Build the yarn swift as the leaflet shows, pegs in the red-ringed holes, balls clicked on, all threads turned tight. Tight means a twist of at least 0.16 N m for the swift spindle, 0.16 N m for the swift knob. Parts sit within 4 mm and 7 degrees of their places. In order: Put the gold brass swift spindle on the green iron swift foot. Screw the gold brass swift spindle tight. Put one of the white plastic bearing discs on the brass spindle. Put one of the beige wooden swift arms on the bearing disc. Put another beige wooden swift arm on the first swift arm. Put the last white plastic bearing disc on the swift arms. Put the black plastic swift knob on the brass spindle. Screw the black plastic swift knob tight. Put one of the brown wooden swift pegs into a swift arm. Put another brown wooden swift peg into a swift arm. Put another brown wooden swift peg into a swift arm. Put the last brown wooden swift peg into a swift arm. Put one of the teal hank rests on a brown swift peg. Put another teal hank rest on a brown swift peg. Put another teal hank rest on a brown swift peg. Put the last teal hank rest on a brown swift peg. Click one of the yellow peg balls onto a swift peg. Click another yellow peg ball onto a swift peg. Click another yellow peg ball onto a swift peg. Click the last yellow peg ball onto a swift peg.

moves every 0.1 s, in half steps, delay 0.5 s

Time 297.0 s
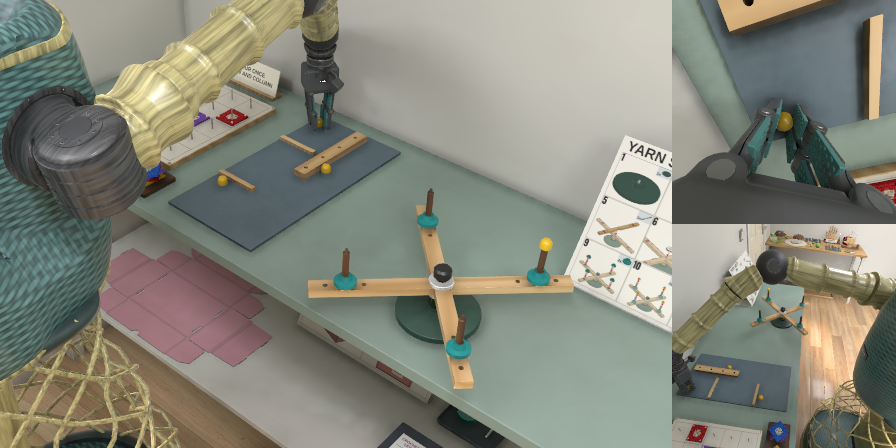C537 R496769720500600500405500469017e486645621

R528458405
R532466391e546420432
R534472388498502502500e546430430
R537476384e541432427
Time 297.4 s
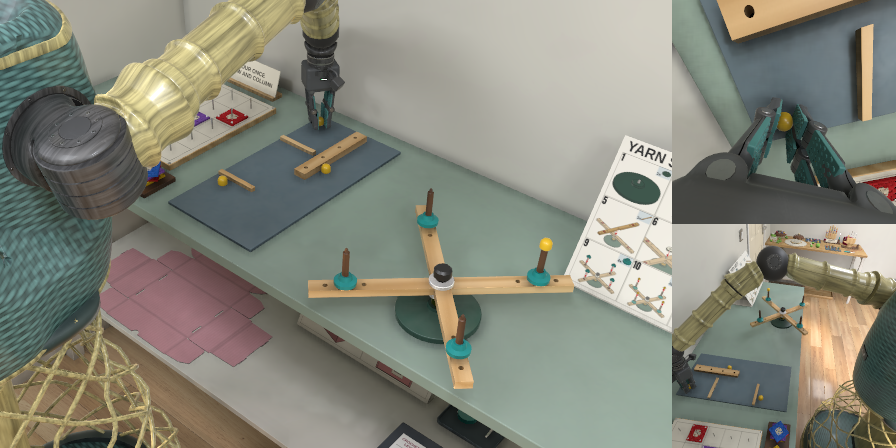C537 R497766718500600500405500469017e487641619

R537478380e537436426
R535478382e535442424
R535476384498502500500e533446424
R535478384
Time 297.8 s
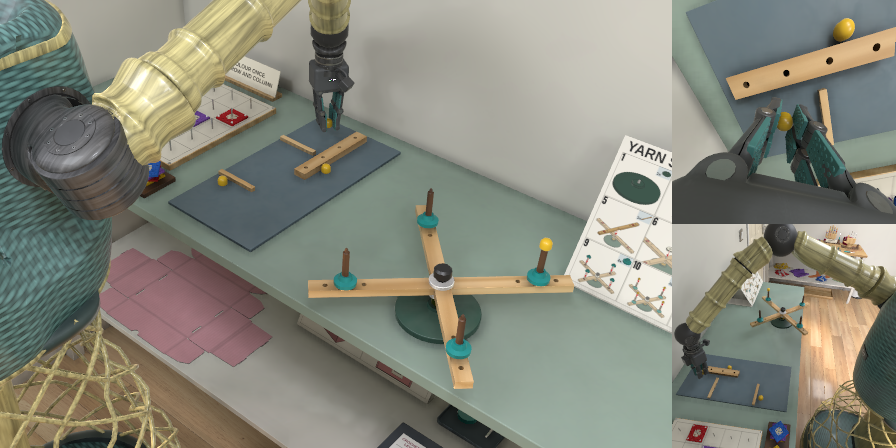C537 R503757696500600501405501470017e497619603

R535478384
R535478384
R535476386
R535478386
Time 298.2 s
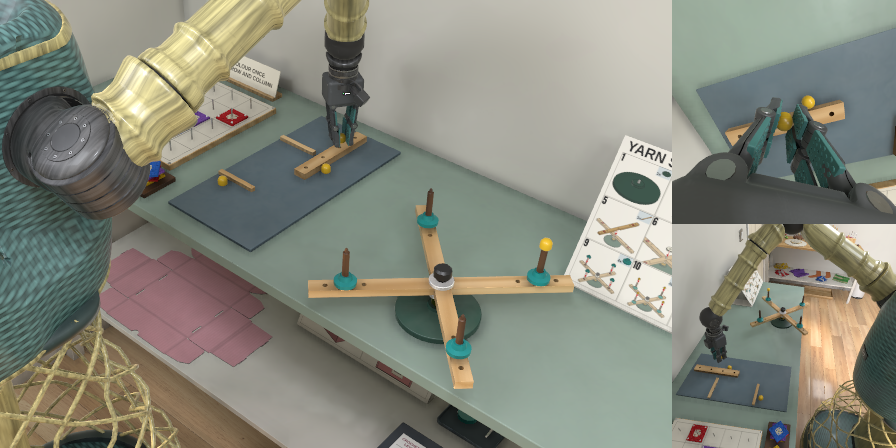C537 R511752670500600501404500470017e504605586

R535478386e523466410
R535478384498502500500e522468404
R535476386
R535478386
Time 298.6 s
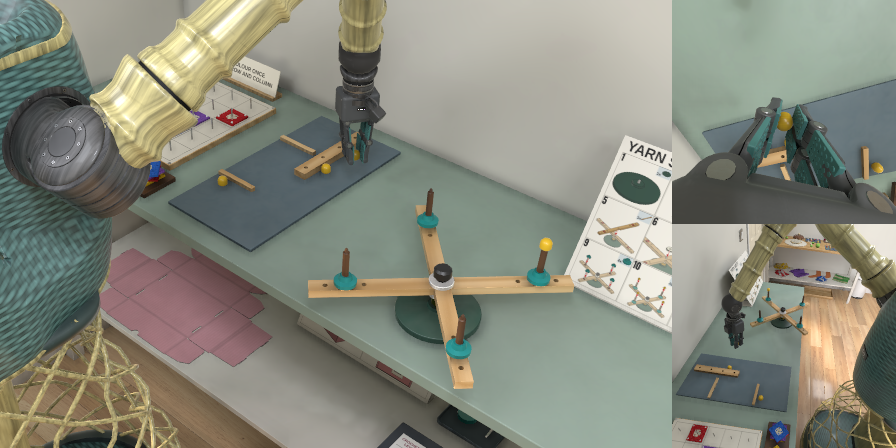C537 R517748648500600501404500471017e508597573

R535478386
R535478386
R535476384
R535476386e500484389
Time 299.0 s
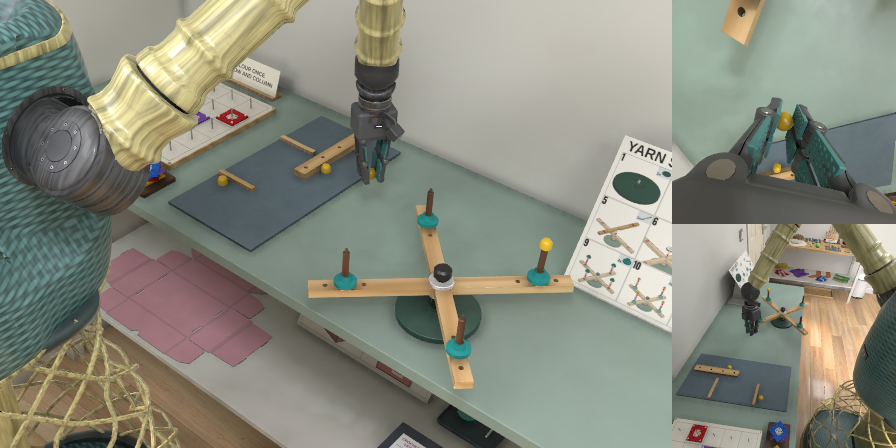C537 R524743623500600501404500472017e512588553

R537476386498502500500e498488385
R537478386e492490390
R535478386e485492391
R535476386e479494390
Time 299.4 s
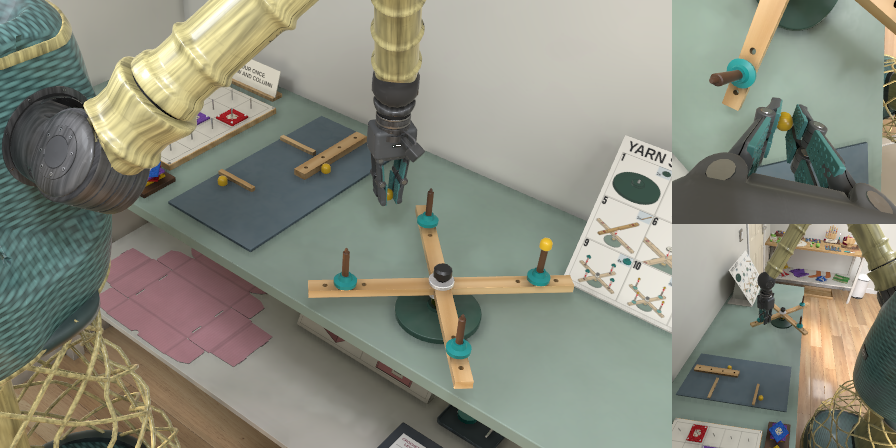C537 R531738598500600501404500472017e514582531

R537476384e473496391
R535478386e468498396
R534478388e460482430
R535478386496502499500e451460479
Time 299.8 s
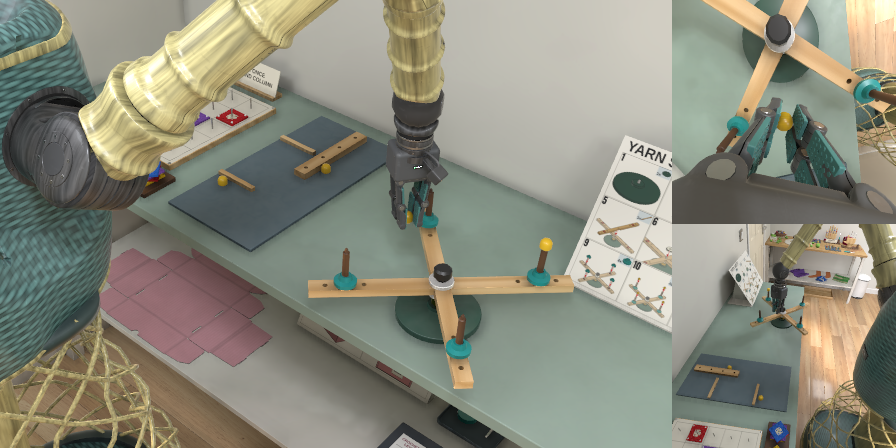C537 R540733570500600501404500472017e512579499

R533480394e452454507
R532486404e461462517
R526494419e477472523
R522504434e490482527
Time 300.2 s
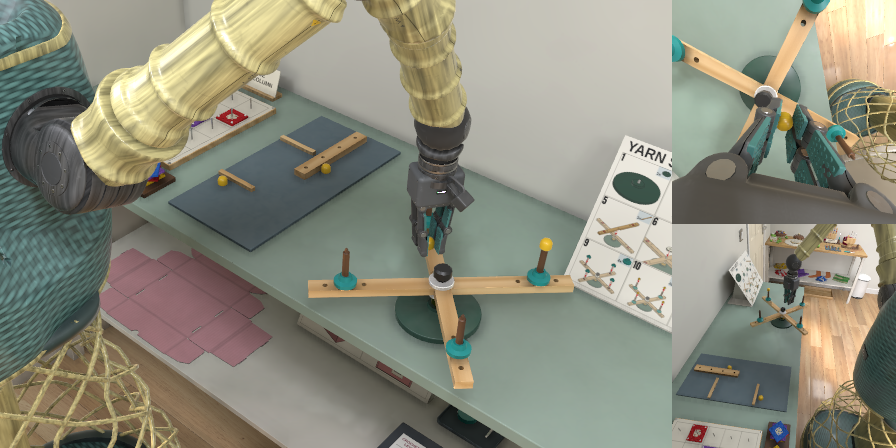C537 R547728545499600501404500472017e505578476

R516510458e500490526
R509510479e503496521
R503504492e502498512
Re499498504
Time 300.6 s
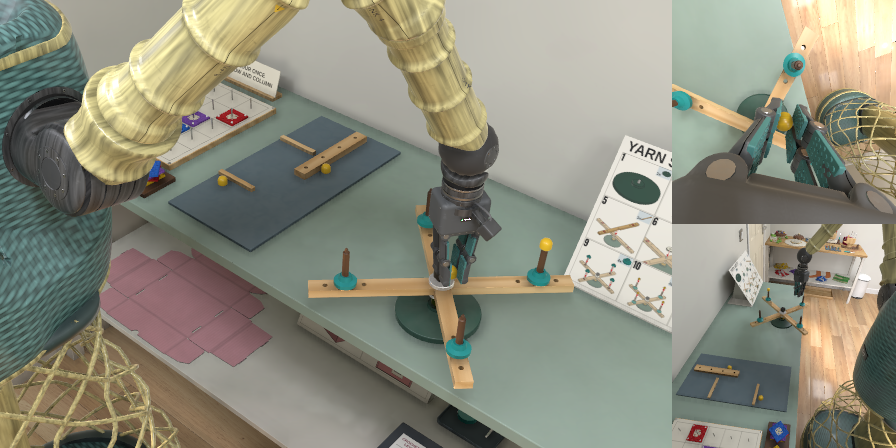C537 R553725523500600501404500473017e497571477

hold
hold
hold
R499504492e502500502
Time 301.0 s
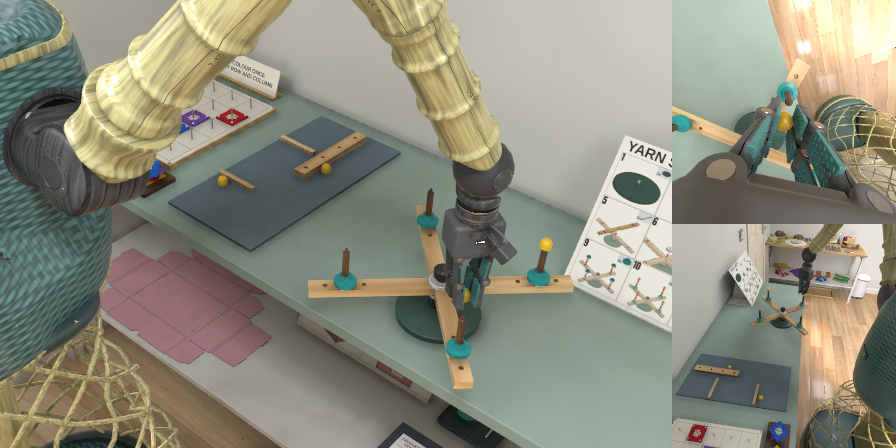C537 R556727515499600500404499473017e497570481

R499510482e503500507
R498514484e506502511
R499516490e510502514
R501514496e510504514
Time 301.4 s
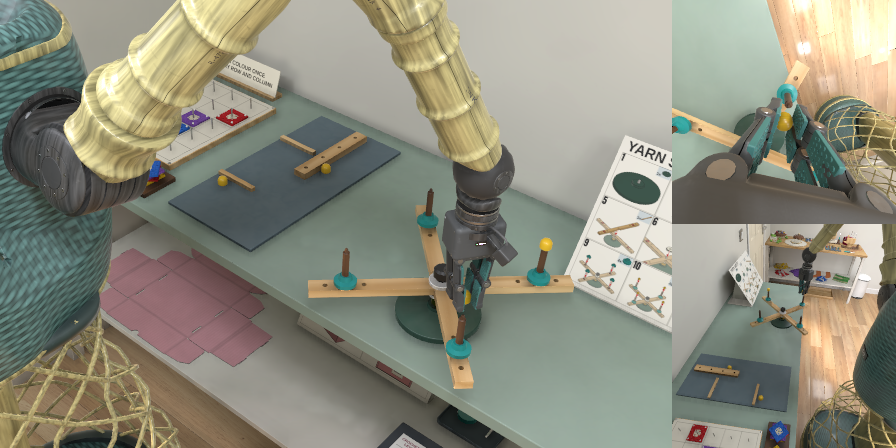C537 R556727514500600500404500473017e497570481

R498512498e509504507
R498512500e507506505
R498512500502500498500e508506501
R501512496506500499500e506510485
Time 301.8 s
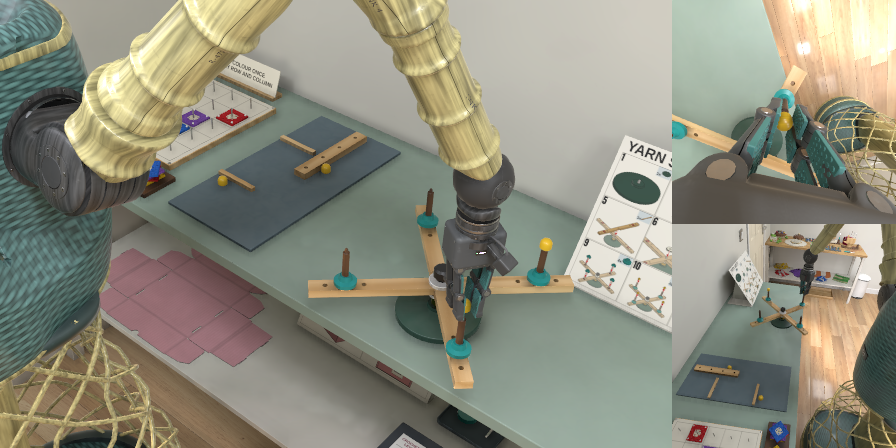C537 R556730511500600500404500473017e498570482

R499514494508500499500e506514471
R499516492510500501500e507516469
R499516494510500501500
R500516498
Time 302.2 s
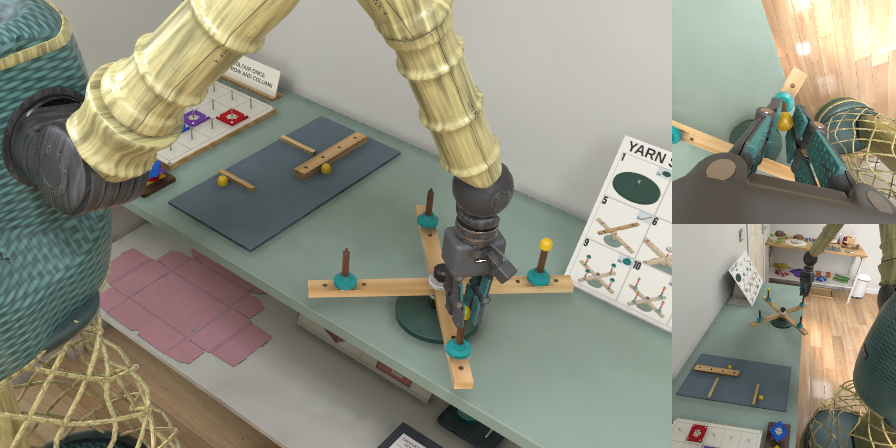C537 R556733511500600500404500473017e501572484

R498518500
R500518502
R500520502
hold
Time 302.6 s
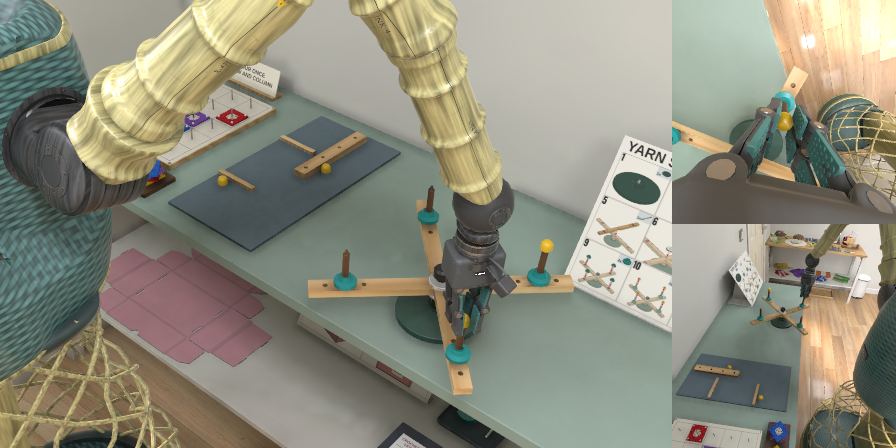C537 R556736509499600506404501473017e502574480

R498518502
hold
hold
R500506502
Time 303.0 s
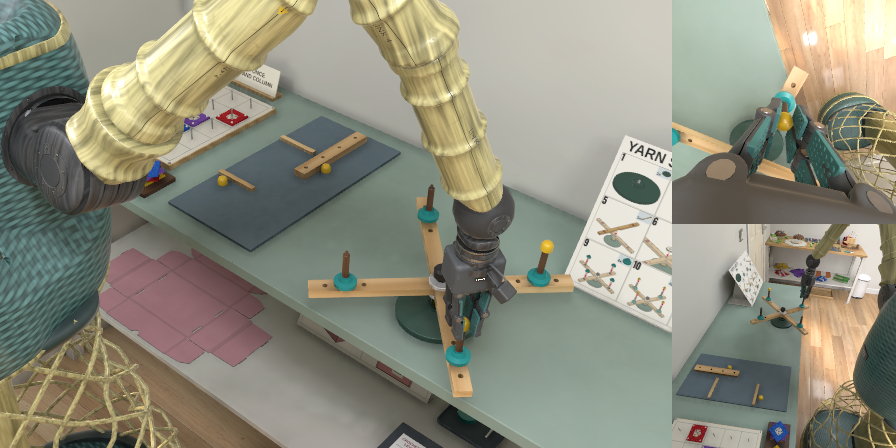C537 R556738509500600507404502473017e503576477

R500494502
R497488504496500499500
R497484508490500499500
R497486508
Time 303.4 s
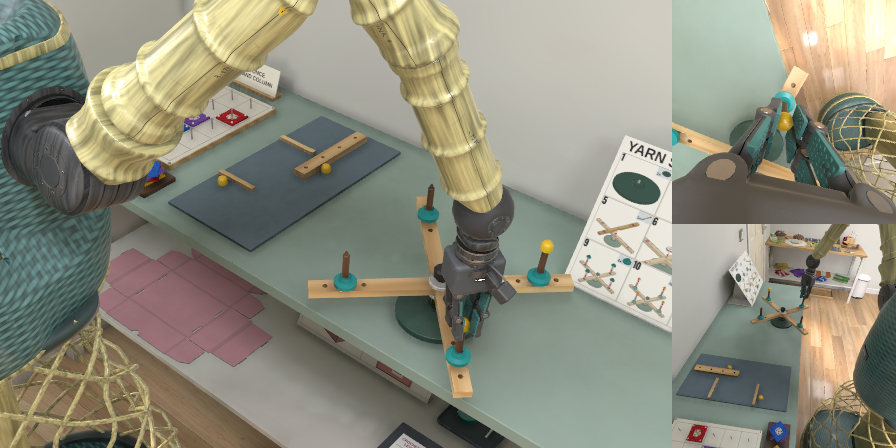C537 R556738509500600507404502473017e503576478

hold
hold
hold
hold
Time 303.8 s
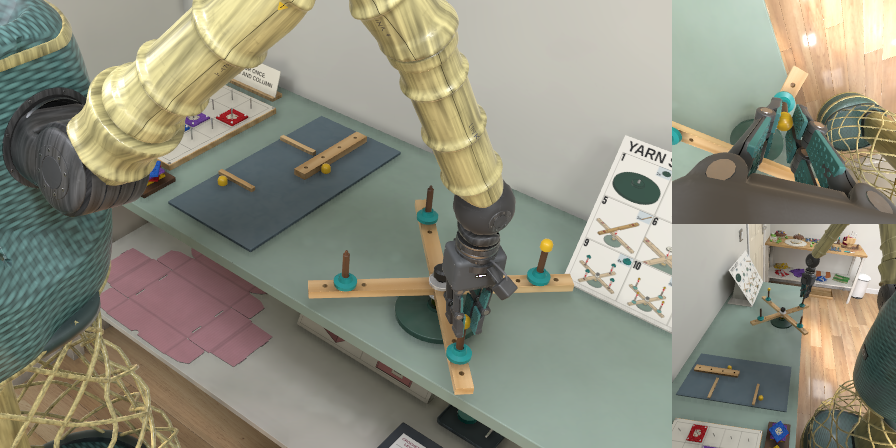C537 R556735510500600504404501473017e502573482

hold
hold
R499498504
hold
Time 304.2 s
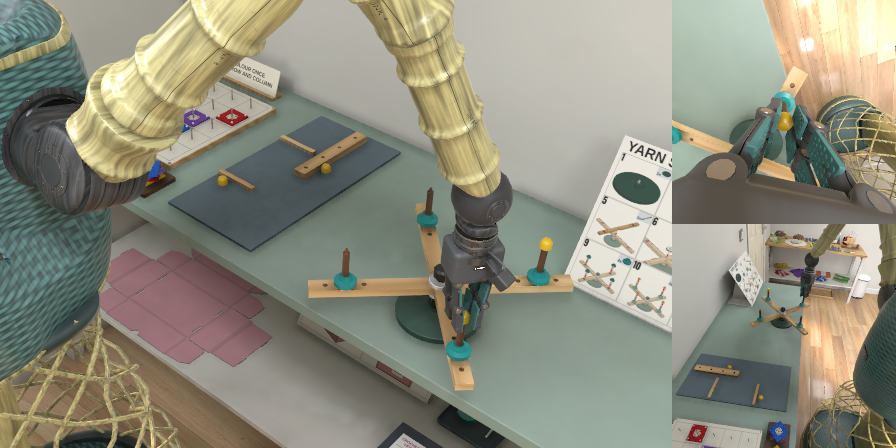C537 R556735510500600503404501473017e501572483

hold
hold
hold
R498500500500500500517
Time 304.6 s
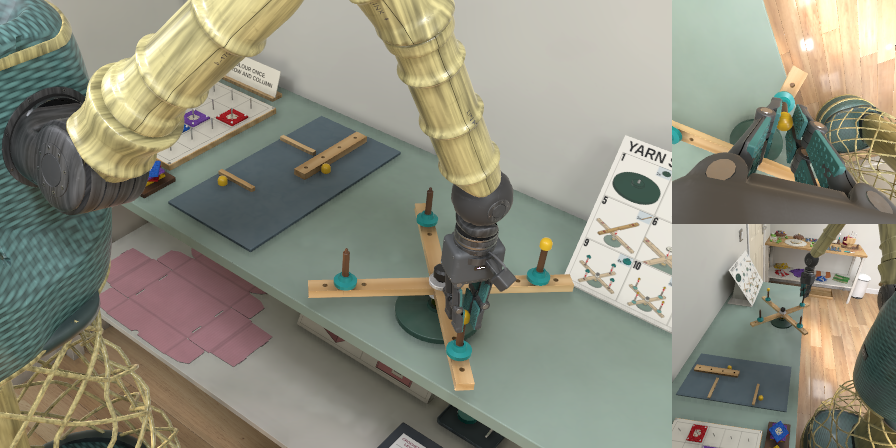C537 R556734510500600503404501473017e501572484

hold
hold
hold
hold
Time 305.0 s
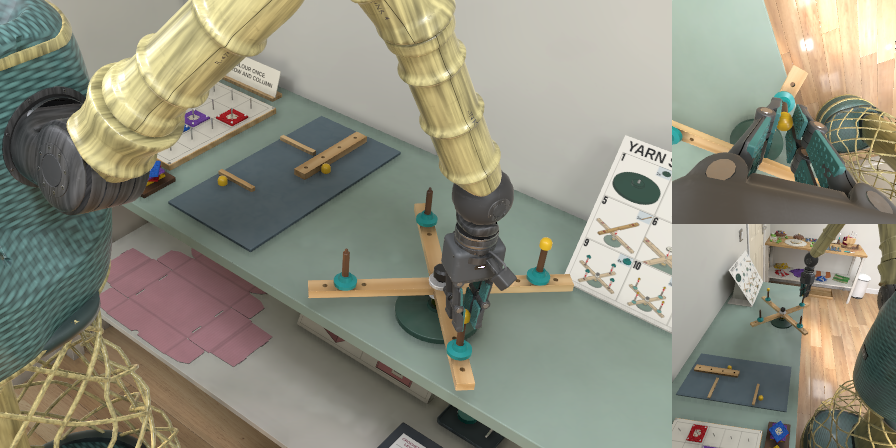C537 R556734511500600503404501473017e501572484

hold
hold
hold
hold
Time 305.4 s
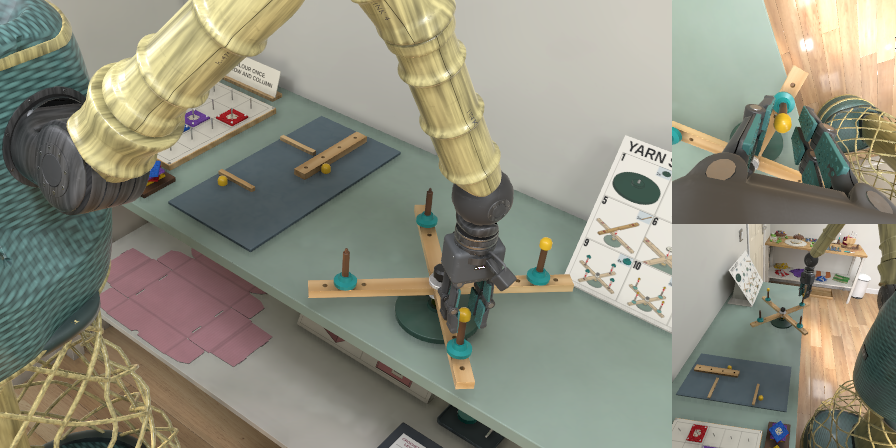C537 R556735511500600503404501473034e501572484

hold
R500480502500498500503
R497458508500492500500e471474508
R492436527500484500500e458458526
R486428553498478500500e453454544
R480440580498474500500e464464551
R476464600500470500500e483480548
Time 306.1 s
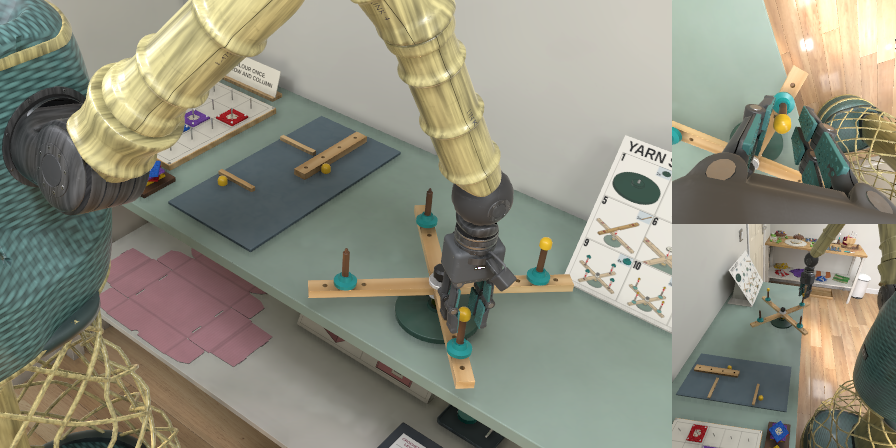C537 R556734511500600503404501473035e501572484

R476490610500468502500
R476510614500468502500
R475520618500468500500
R473524619502468500500
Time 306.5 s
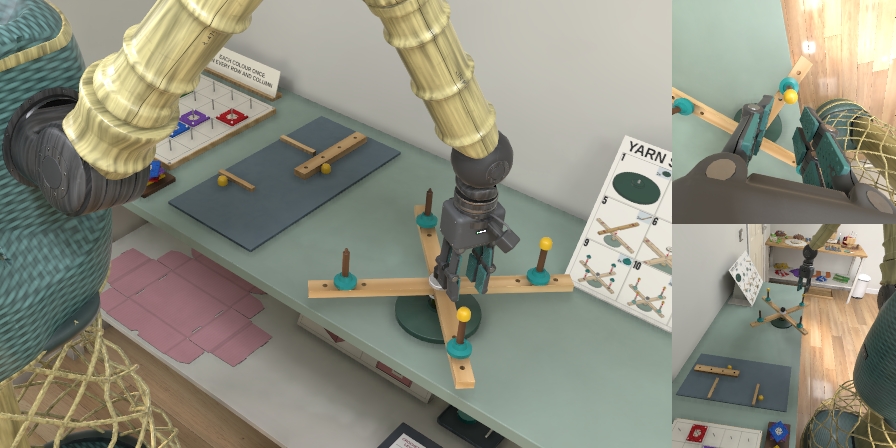C537 R554719521500600502409501458037e491562492

R469526619502466500500
R469528617502466500500
R463528614502468500500
R456528611502468500500
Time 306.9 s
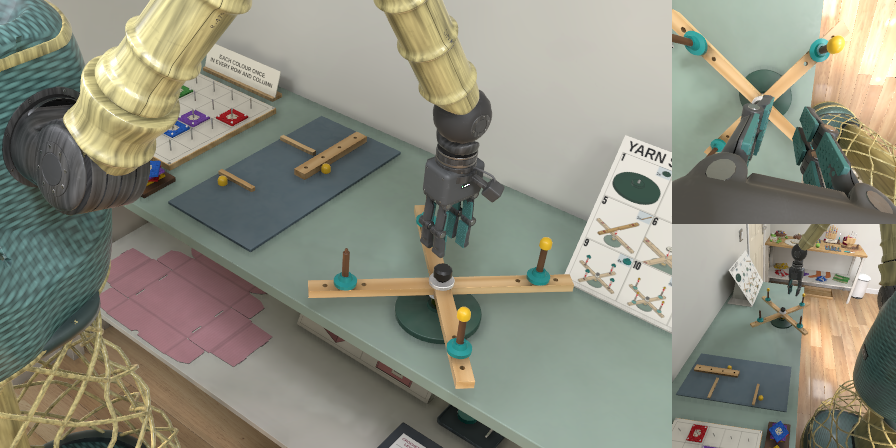C537 R549719543499600501420500440037e493562502

R448528610502468498500
R443528605502468500500
R435528600502468500500e496518582
R432528595502468500500
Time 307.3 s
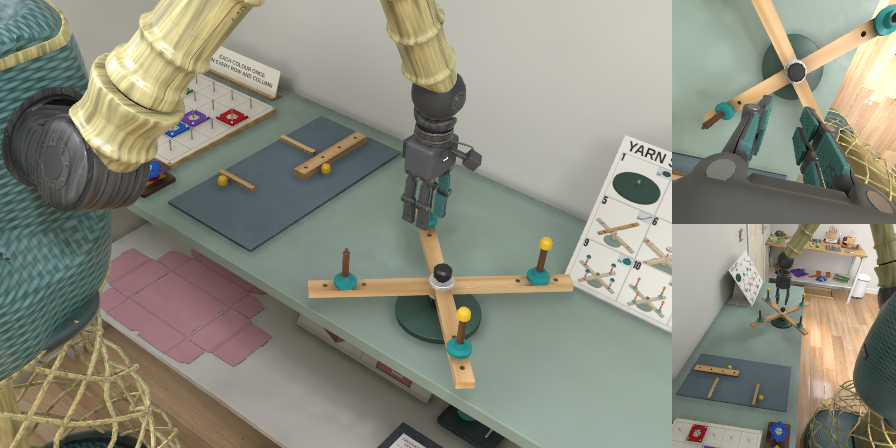C537 R542726571499600500440500420037e499567523

R422528592502466500500
R417528587502468500500
R414528581502468500500
R408528576502468500500
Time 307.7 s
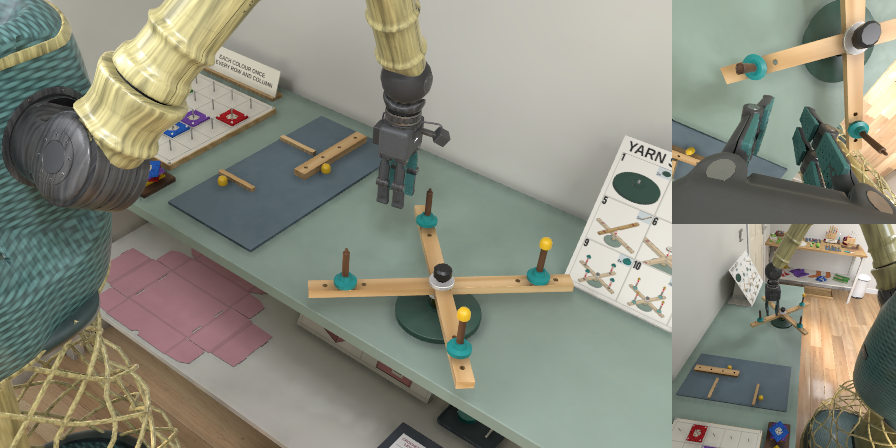C537 R532731592499600500458500409037e500570537

R403528571500468500500
R402528565500468500500
R400526562502468500500
R397526558502468500500e447518573
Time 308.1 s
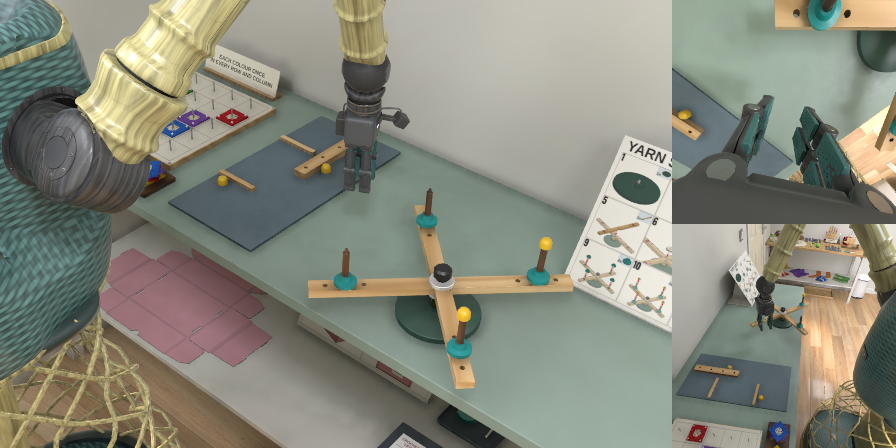C537 R512738614499600500485500401037e495575560

R395526558502466500500e443518573
R395526558502468500500e446522569
R397526556500468502500
R397528556500468502500
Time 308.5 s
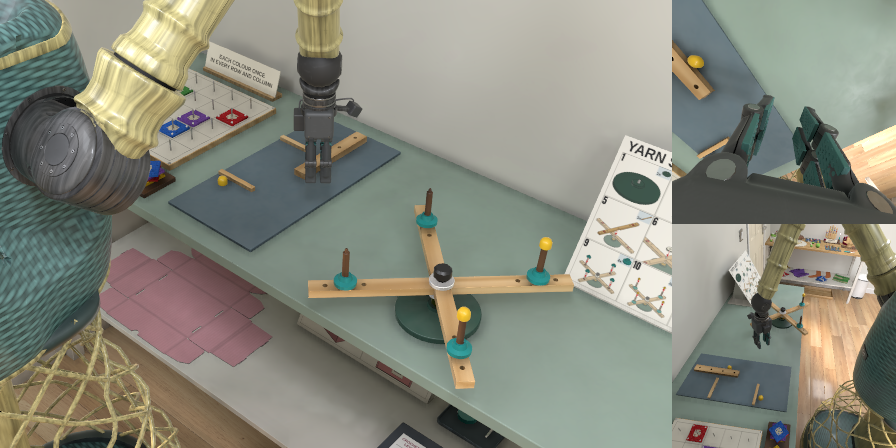C537 R494743627500600499507499400037e488577574

R404530553502470500500
R412530548502472500500
R428532540502478500500
R447532529502484500500
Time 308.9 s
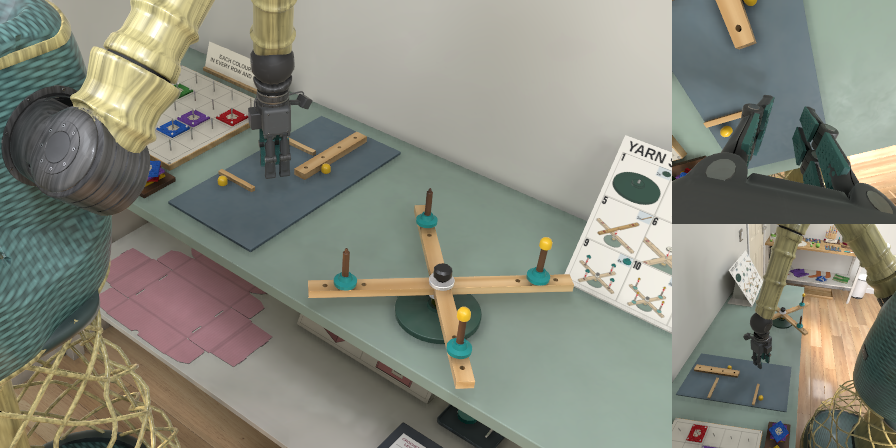C537 R471749640500600500531500405037e475581590

R469526516500490502500
R482518510500494502500
R493508505
hold
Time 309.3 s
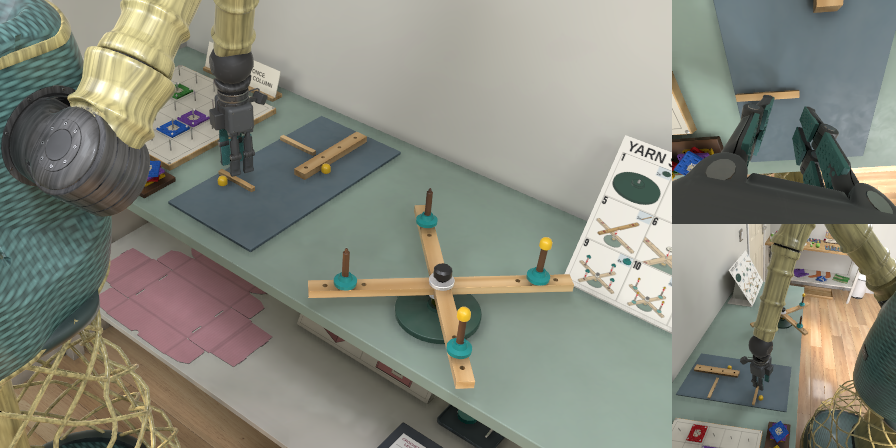C537 R449757653501600500553499415037e462589606

hold
R502500498
hold
hold
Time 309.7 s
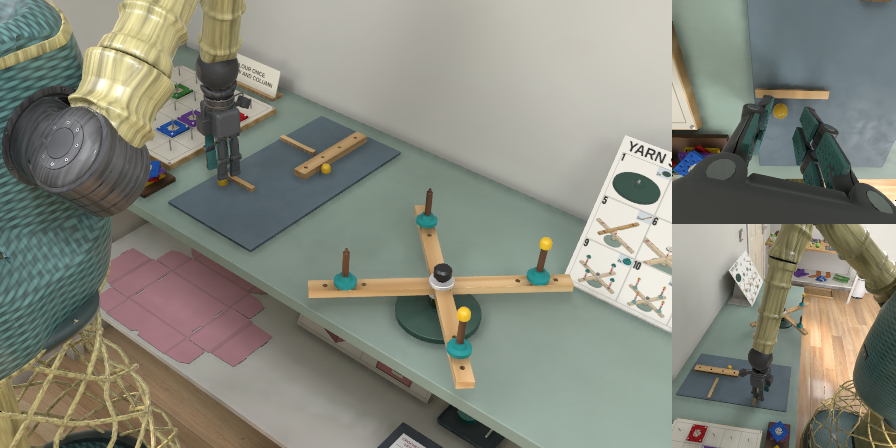C537 R444761655500600500557500418037e459593610

hold
hold
hold
hold
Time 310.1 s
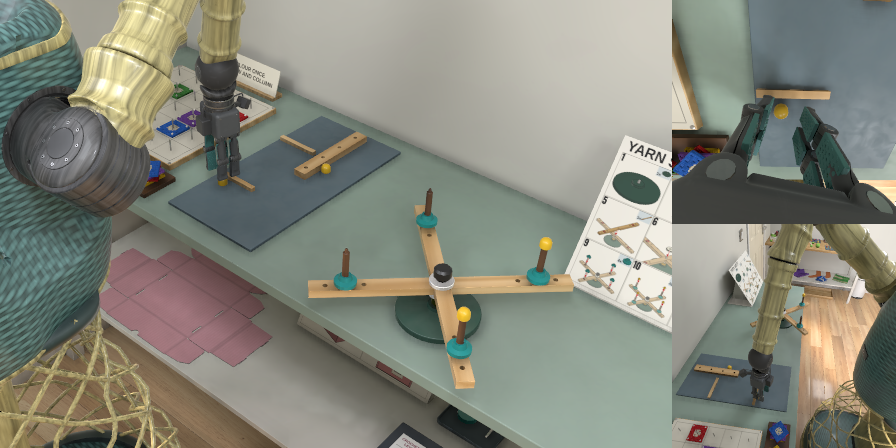C537 R445761655500600500557500418037e460593610

hold
R496518501
R491536505
R493540505
R498530502
R500514498
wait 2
